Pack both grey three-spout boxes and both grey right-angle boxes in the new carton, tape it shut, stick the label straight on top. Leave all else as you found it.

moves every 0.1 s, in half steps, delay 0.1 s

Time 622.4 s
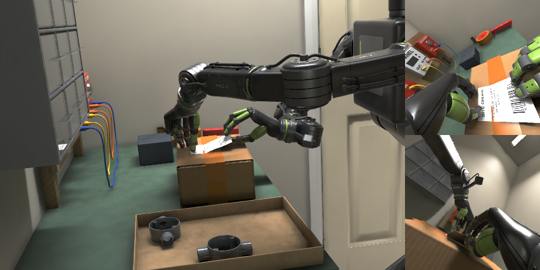C514 R513576554408537493462407501010t517532624i524557625m505558625r488553620l473557609e568584635 L485580553497600507543507410025t517473624i524433625m506433625r490460566l479461559e548534475

Rt498494500r499507500l500507500
Rt499499501
Rt500502501i499501500
hold
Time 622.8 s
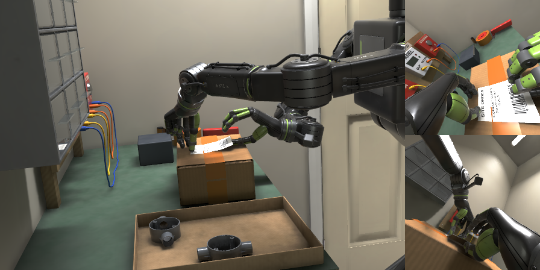C514 R513576554408537493462407501026t515525624i522566626m505566625r487566621l472568609e568584635 L485580553497600507543507410025t514473624i524433625m506433625r490460566l479461559e548534475

hold
hold
R508498499m499500500 Lt498503500
R516496500 Lt499503500
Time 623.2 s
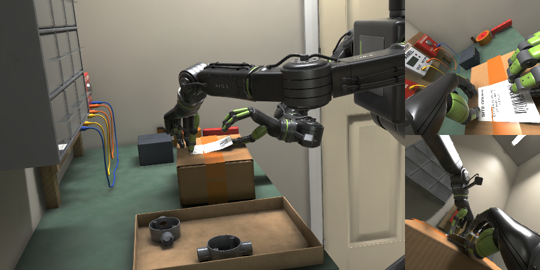C514 R513576554408538493462407501024t515527624i521566626m505566625r487566621l472569609e568584635 L485580553497600507543507410025t513473624i524433625m506433625r490460566l479461559e548534475

R518494500
R516494500 Lt500502501
Lt501502501
R504498501
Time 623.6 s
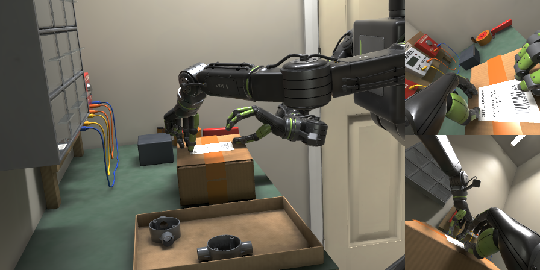C514 R516575554408538493462407501024t515527624i521566626m504566625r487566621l472569609e569585635 L485580553497600507543507410026t512474624i524433625m506433625r490460566l479461559e548534475

Lt502502501
hold
R504498502 Lt502502501
R504490513499502492500 L504500499
R507482527500506484500 L508492499t502502501
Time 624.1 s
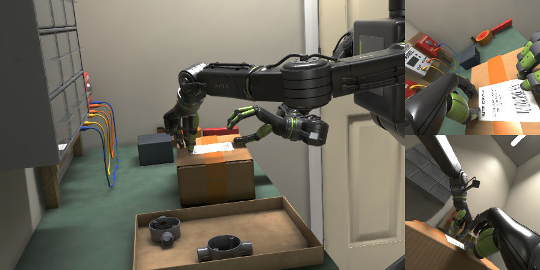C514 R517575555408538493462407501024t515527624i521566626m504566625r487566621l472569609e569585635 L484580553497600507543508410026t513474624i524433625m506433625r490460566l479461559e548534475

R509474541503508476500e496486518 L518486502500502500500t503503501
R510468550504510470500e491482519 L528482506500504500500t501500500
R509466552502510470500e492482515 L535486511500506500500t500498499
R509466552502510468500e493486511 L539494511500508500500
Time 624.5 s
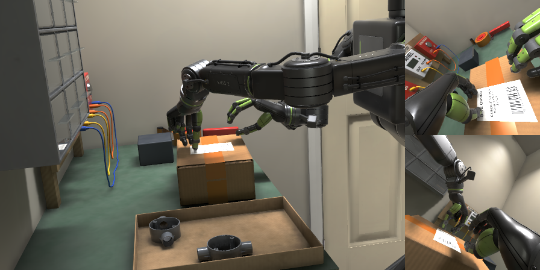C514 R518571563415553498447415503024t515527624i521566626m504566625r487566621l472569609e568583639 L488578553497600506542507410028t516476625i524433625m506433625r490460566l479461559e548532473

R505468555502512468500e499498504 L535504509500506500500
R501468559502512468500e499498504 L529510506
R490472565500512470500 L524514503
R478474574498512471500 L522512501
